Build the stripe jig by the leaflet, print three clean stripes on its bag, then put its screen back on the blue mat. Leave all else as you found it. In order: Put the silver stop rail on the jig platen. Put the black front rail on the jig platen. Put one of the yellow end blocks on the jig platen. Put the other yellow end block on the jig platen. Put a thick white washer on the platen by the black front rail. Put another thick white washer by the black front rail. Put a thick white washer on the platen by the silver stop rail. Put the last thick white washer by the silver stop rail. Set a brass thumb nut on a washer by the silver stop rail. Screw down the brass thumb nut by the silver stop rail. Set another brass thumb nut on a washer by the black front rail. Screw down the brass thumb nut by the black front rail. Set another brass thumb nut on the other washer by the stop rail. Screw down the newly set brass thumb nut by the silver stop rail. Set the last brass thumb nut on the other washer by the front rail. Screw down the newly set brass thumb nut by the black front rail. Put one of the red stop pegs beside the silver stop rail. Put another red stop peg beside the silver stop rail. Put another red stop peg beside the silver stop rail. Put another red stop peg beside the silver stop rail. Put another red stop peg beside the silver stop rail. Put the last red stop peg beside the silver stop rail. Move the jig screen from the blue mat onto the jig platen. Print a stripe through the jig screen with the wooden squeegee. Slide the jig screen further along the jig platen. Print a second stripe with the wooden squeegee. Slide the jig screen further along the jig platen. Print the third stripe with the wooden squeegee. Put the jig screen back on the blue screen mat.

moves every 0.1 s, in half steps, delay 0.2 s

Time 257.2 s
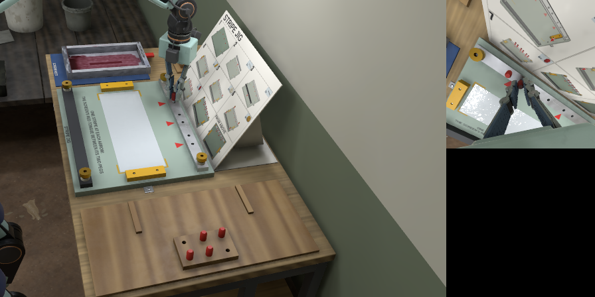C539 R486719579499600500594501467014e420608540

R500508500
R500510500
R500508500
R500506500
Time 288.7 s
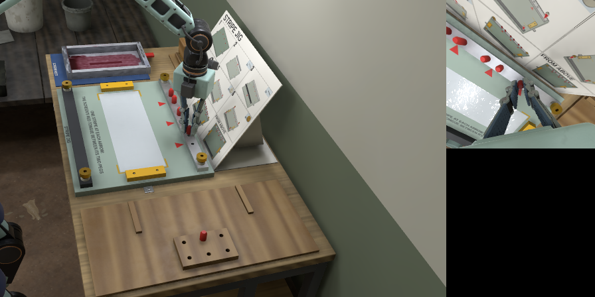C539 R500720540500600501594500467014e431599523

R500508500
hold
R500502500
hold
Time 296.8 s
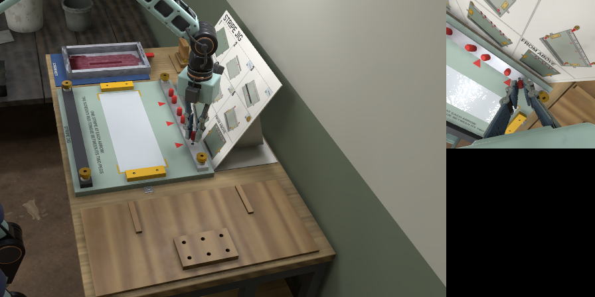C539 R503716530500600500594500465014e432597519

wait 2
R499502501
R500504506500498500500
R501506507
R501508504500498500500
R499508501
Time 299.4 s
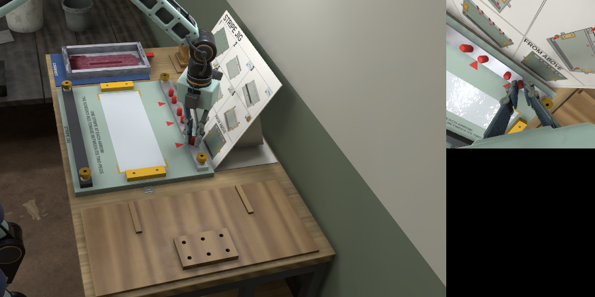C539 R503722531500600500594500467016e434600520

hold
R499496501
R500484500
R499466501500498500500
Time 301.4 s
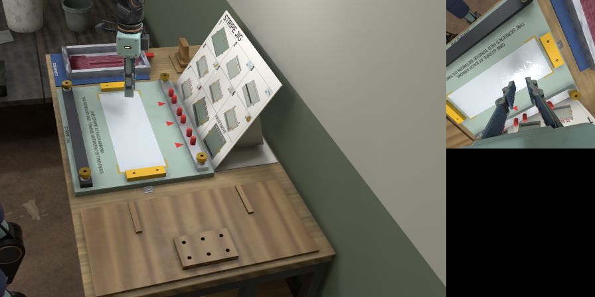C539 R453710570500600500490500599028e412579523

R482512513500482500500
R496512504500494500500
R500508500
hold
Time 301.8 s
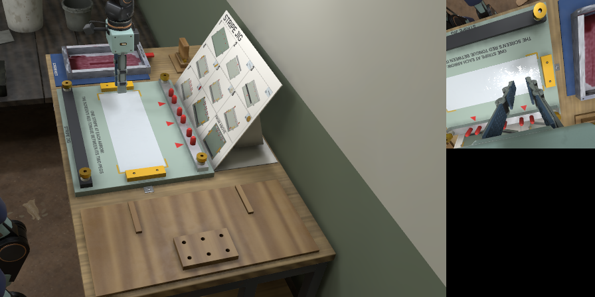C539 R447712575500600500466500594028e411579524

hold
hold
B500503500
B500508500
B500514500
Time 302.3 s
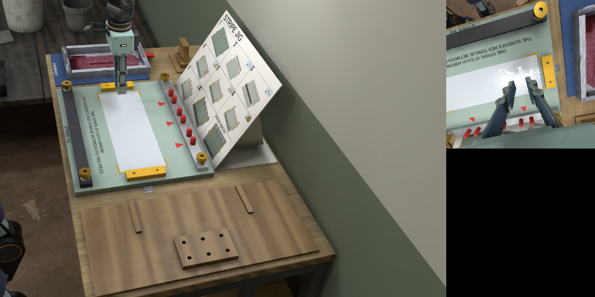C539 R447713575500600500466500594028e412580525

B499519500
B499524499
B499529499
B499533499
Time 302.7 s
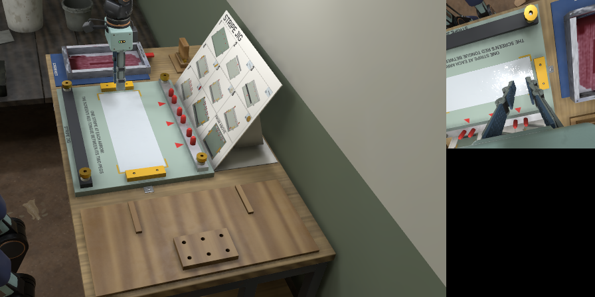C539 R445713581500600500466500594028e410580529

B499534500
B499535500
B499536499
B499535499
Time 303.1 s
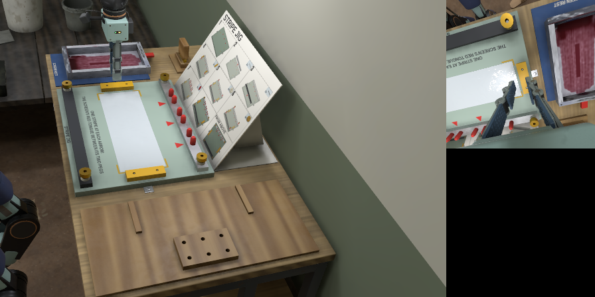C539 R440713594500600500466500594028e405580542

B499533499
B499529500
B499525500
B499521500
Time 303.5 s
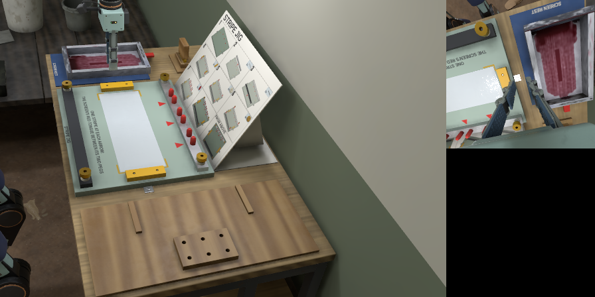C539 R435713608500600500467500594028e400580556

B499516499
B500510500
hold
hold
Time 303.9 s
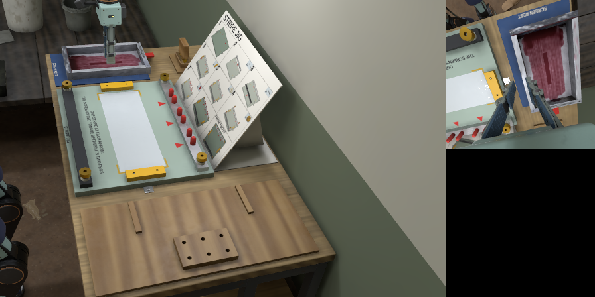C539 R432713616500600500467500594028e397580565

hold
hold
hold
hold
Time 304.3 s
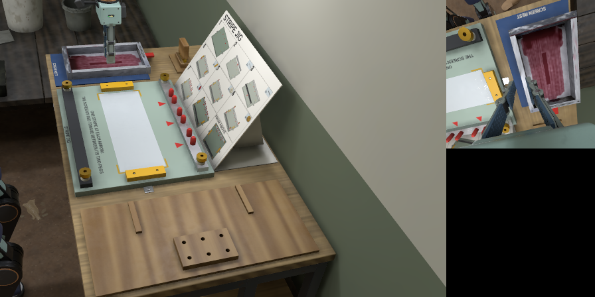C539 R432713616500600500467500594028e397580566

R500510500e500510500
R500524500e500524500
R500536500e500536500
R500538500e499540499
R500530500e499532499
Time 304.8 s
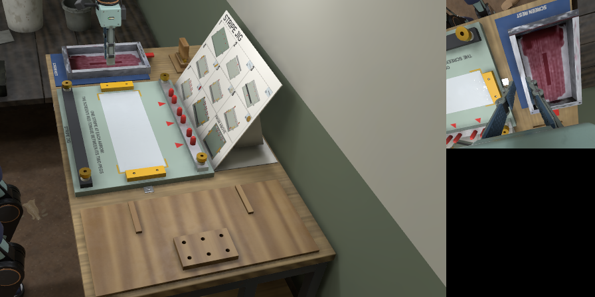C539 R432715616500600500467500594028e397582566

R500516500
hold
hold
hold
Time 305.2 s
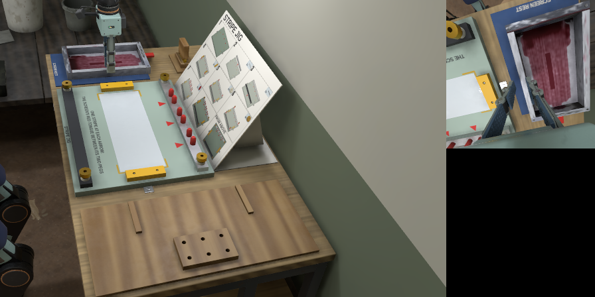C539 R432722616500600500467500594028e396589566

hold
R498494504
R498488510500502500500
R497488511
R498496507
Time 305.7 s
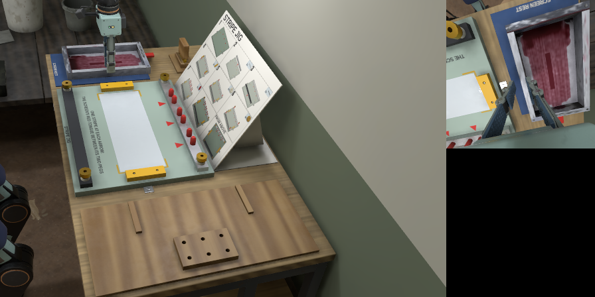C539 R432721616500600500467500594028e396589566

hold
R500500500
hold
hold
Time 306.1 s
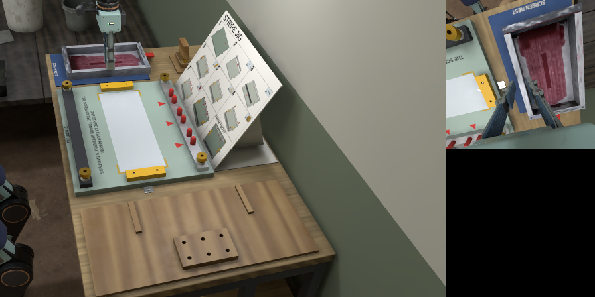C539 R431720618500600500467500595028e396588567

hold
R500504500
R500508500499500501500
R500510500
R500512500
R500512500
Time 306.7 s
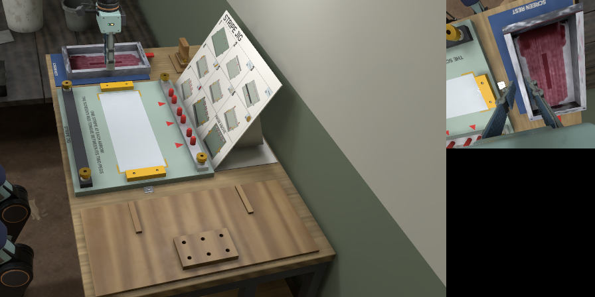C539 R431721618499600500467500595028e396589567

R500510500
R500510500
R499512499
R500512500
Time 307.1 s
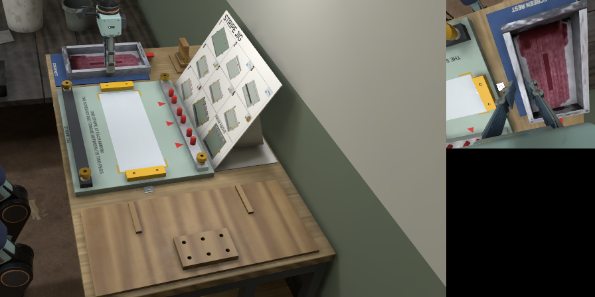C539 R431723618499600500467500595028e397590568

R500510500
R500510500
R500510500
R500510500
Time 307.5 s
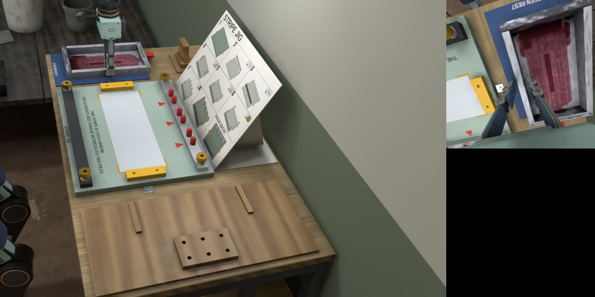C539 R431725618499600500467500595028e397592569

hold
R500504500
R500502500501500501471
hold
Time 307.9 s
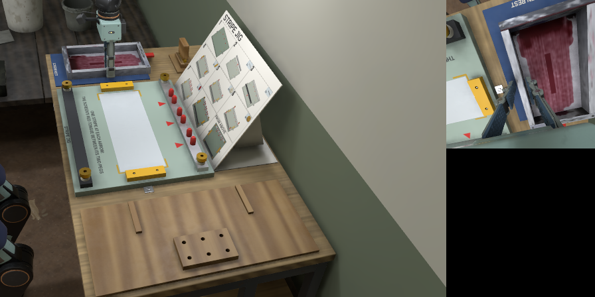C539 R431727618499600500467500595028e398593569

hold
hold
hold
hold
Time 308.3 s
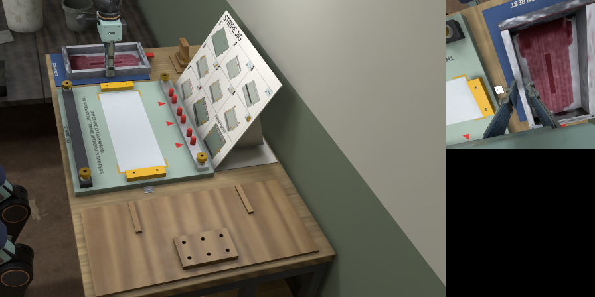C539 R431727618499600500467499595015e399593569

hold
hold
R500488500
R500472500
R500450500500500500500
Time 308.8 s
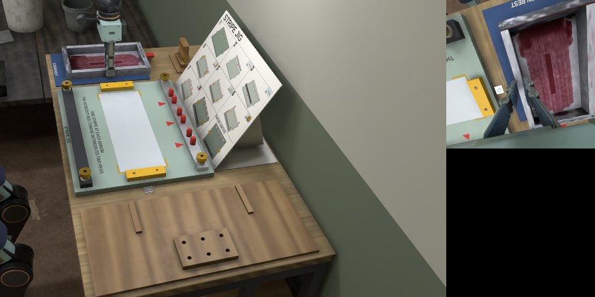C539 R431727618499600500467500595015e399593569

R502434493
R508438476
R516456458
R523476439500500503500
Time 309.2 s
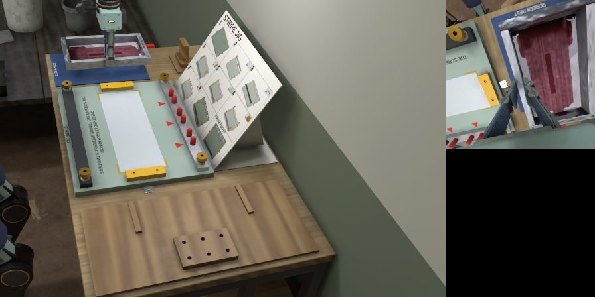C539 R432716617499600499467500594015e395588566

R530488422
R533492414501502504500
R533494411
R532494413500500503500
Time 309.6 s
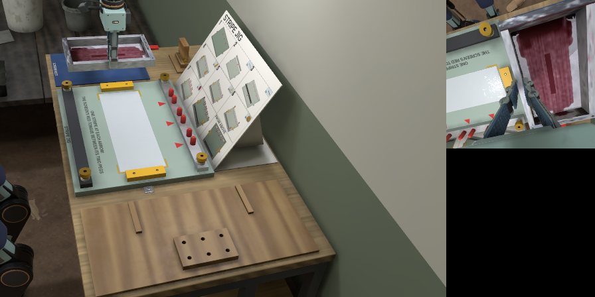C539 R437712602498600499467500594015e396582557

R532494413
R533492411500500503500
R532492413500502503500
R532494410498502504500
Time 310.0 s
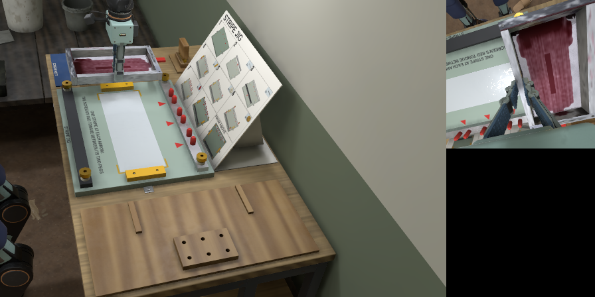C539 R444710583496600499467499595015e399578547

R532494413
R530494417500500503500
R528496426
R522506443
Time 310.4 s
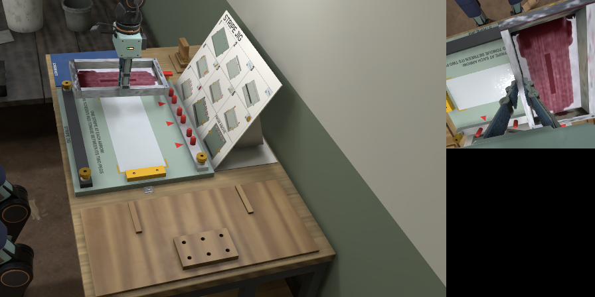C539 R451709564493600499468499595015e402577537

R513518461
R505520482
R502516496
R500510500
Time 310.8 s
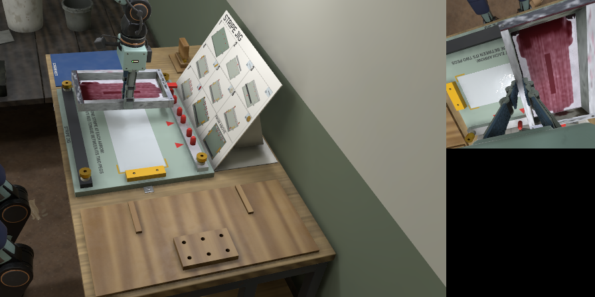C539 R456712552493600498468499595015e405578532

R500504500501500501500
hold
hold
hold
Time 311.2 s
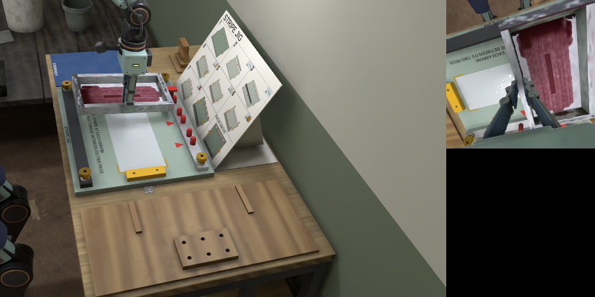C539 R456714552492600498468499595015e406579532

R500500500
R501504499503500500500
R501506499
R500508500
R500508500
R500508500
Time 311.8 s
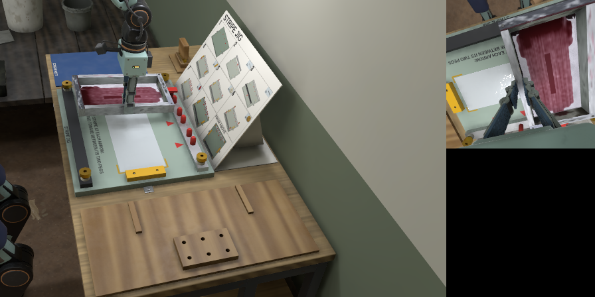C539 R456715552493600499468499595015e407579532

R500508500
R500508500
R500508500
R500508500
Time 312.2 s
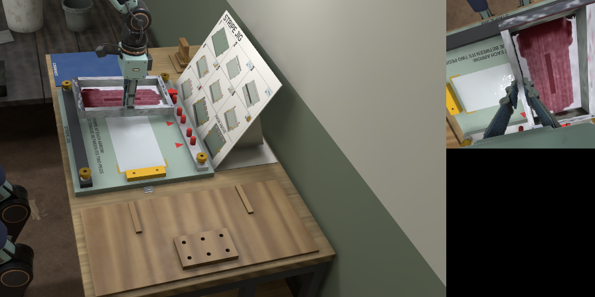C539 R456717552493600499468499595015e408580532

R500508500
R500506500
R500506500
R501508501
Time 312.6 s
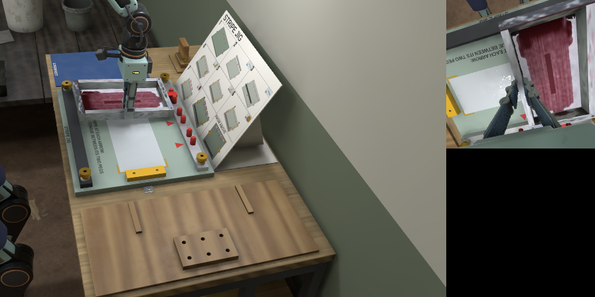C539 R456719552493600499468499595015e409582533

R501506501
R504502502503500500500
R504502502503498497500
R501506501503500497500
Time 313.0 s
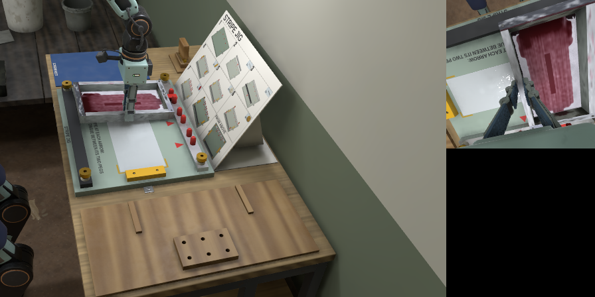C539 R456721552492600499468499595015e411583533

R499508501503500495500
R499508499503500495500
R499504499504500496500
R497504500503500497500
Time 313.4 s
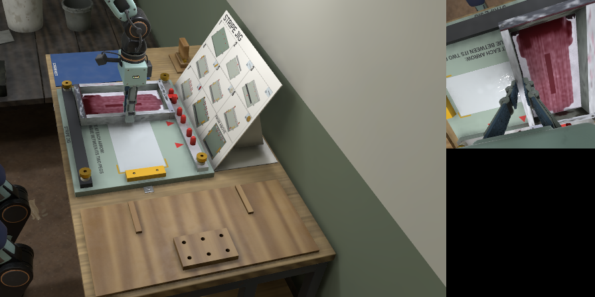C539 R457723552495600500468499595015e411583533

R500504500
R501502501501500499500
hold
hold
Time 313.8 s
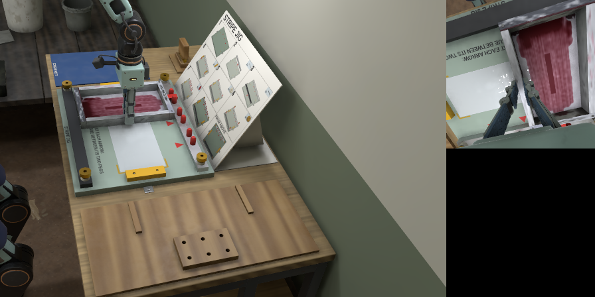C539 R456724552498600501468499595015e411583533

R500502500500500500513
hold
R500502500
hold
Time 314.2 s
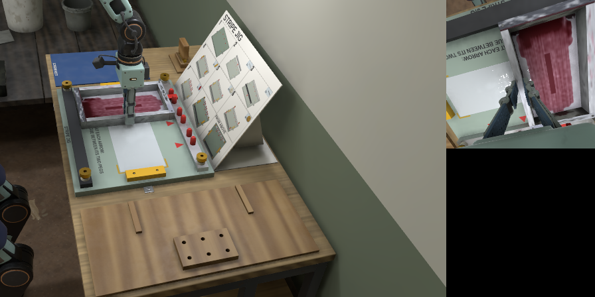C539 R457724552499600501468499595019e410583533

R500498500
R500488500
R500472500
R501452504501500499500
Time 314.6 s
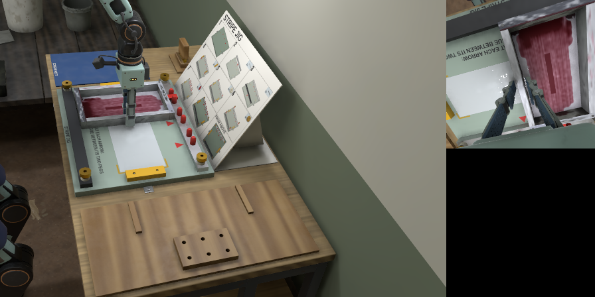C539 R457724552498600501468499595028e411583533

R504440513
R511446533502500496500
R519462558502500493540
R527478584503500489540
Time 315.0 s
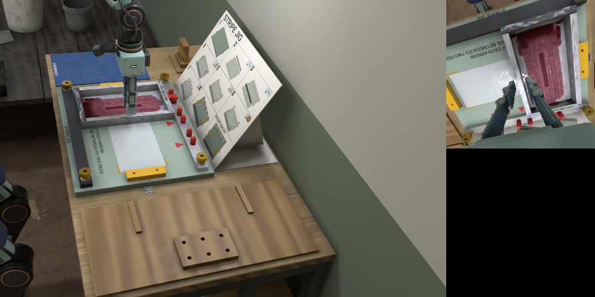C539 R457715553499600502468498595028e405578531

R531486604504500486540
R535488614504500483537
R536486618505500482500
R535486617507500483500
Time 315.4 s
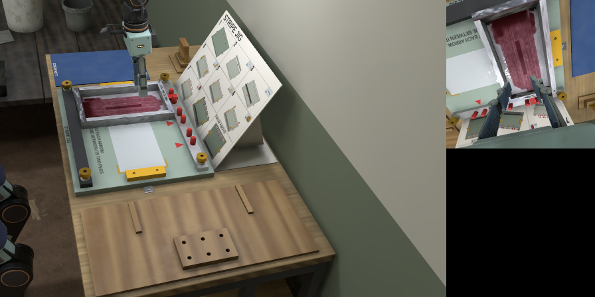C539 R463708574509600504468499595059e402577538

R537486620507500483500
R539488618507500483500
R536486615505500482500
R536486615507500481500
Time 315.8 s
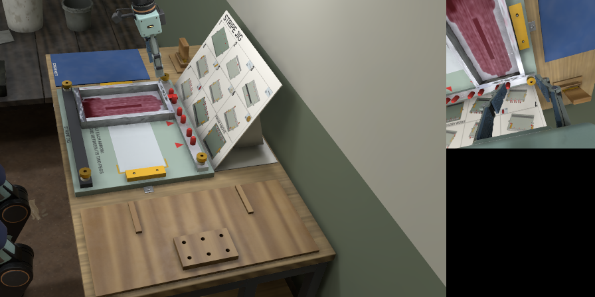C539 R471705600521598508468499595076e401582551

R536486621507500481500
R536486615507500483500
R536486610507500483500
R531490598507500483500
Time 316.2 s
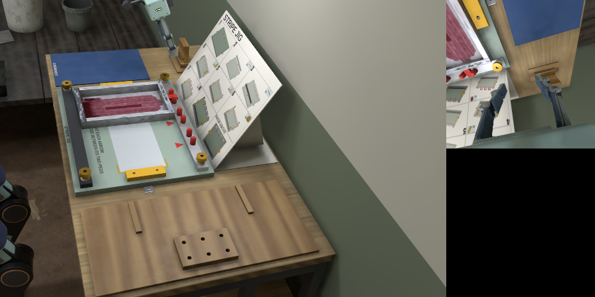C539 R479702626533594511468500595076e400591565

R525496582504500486500
R518510556505498490500
R514524536505498493500
R509528516
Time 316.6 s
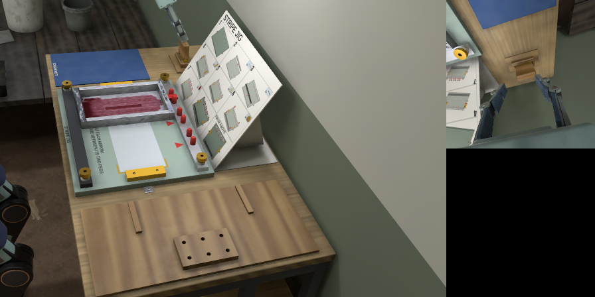C539 R485700646542590514468500595076e399602577

R504522504
R501512499
hold
hold
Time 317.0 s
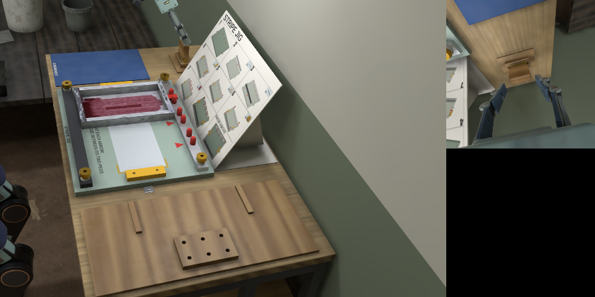C539 R486706649544589516467499595076e400608580

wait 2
R500506500
R501514501
R501526501
R501536501
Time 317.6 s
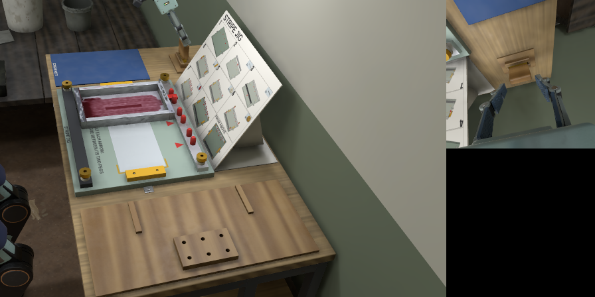C539 R486706649544589516467499594076e400608580

R501544501
R500544500
R499540499
R500534500
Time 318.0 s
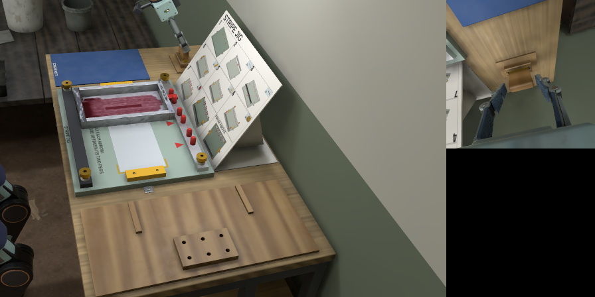C539 R487714649544589516467499595076e402613582

R500524500
R500514500
R499508501
hold
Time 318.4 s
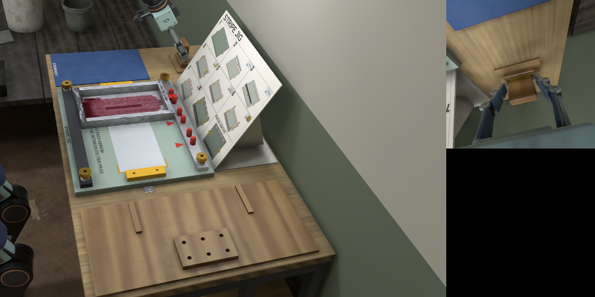C539 R487721649544589516467499595076e402617583

hold
R500500500500500500460
R500500500500500500460
R500500500500500500460
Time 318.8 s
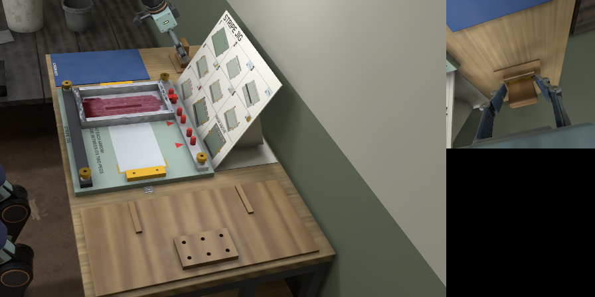C539 R487722649544589516467499595076e402617584

R500500500500500500460
R501500499500500500460
R501500499500500500490
R500500500500500500490
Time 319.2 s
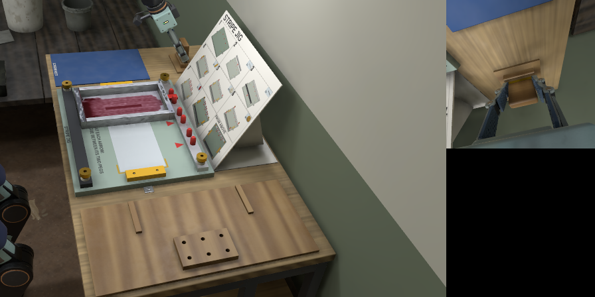C539 R487722649544589516467499595059e402618584

R500500500500500500490
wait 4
R500486500
R499468499500502500500
R496444496500506500500
R492432488499512501500
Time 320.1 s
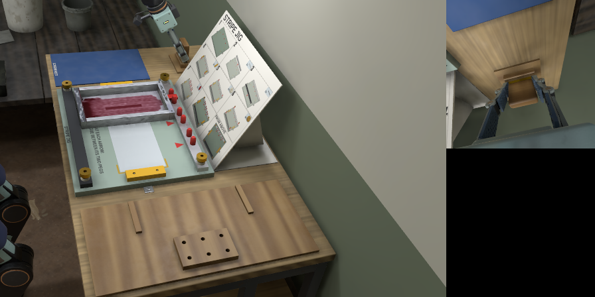C539 R487721649544589516467499595059e402617584

R482440471498530504500
R469460450498550507500
R453480429499572511500
R443492412499590514500
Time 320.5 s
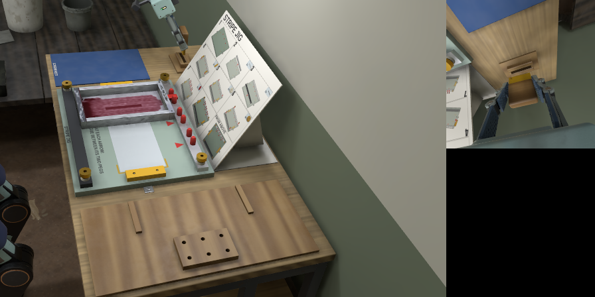C539 R485709646544589510479499598059e398609582

R436498402502598514500
R435498403505600514500
R433498399509604513500e494472484
R435500400511602512500
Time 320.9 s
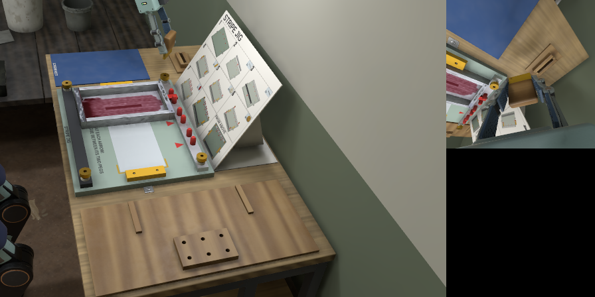C539 R473706629534593487538499592059e390604585

R435500403512600511500
R433498404512598508500
R433498401515602505500
R433498401517602501500
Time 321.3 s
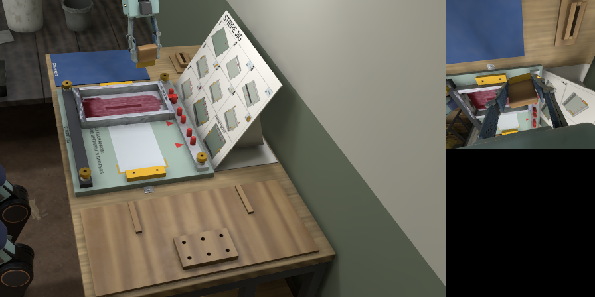C539 R459706608511597478592499540059e387596580

R434498406514598498500
R434498409513598496500
R437496409512596492500
R440500409510594491500
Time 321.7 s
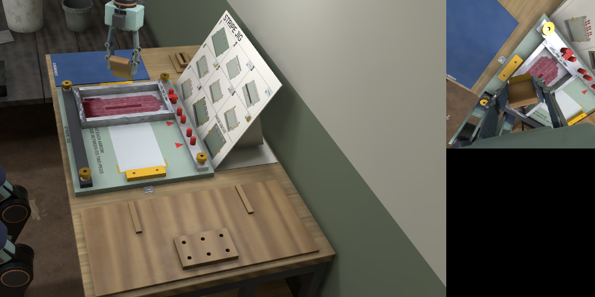C539 R444705587496599488594500465059e382583570

R447512426506578492500
R459528443503562495500
R475542463502540496500
R487550479500520497500
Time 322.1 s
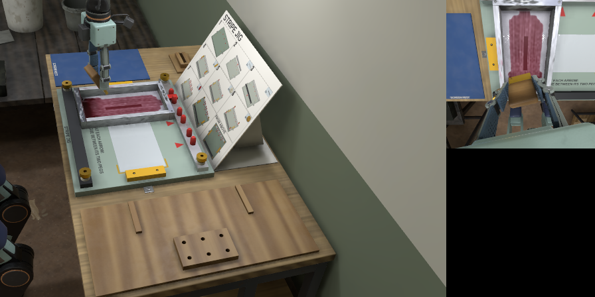C539 R431706568498600500551501414059e373573559

R495542491499508499500
R499528499
R499514499
hold
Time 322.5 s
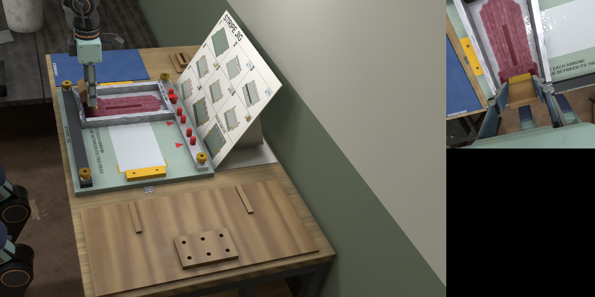C539 R428716563501600500532500405059e376575561

hold
hold
hold
R504506504501500499500
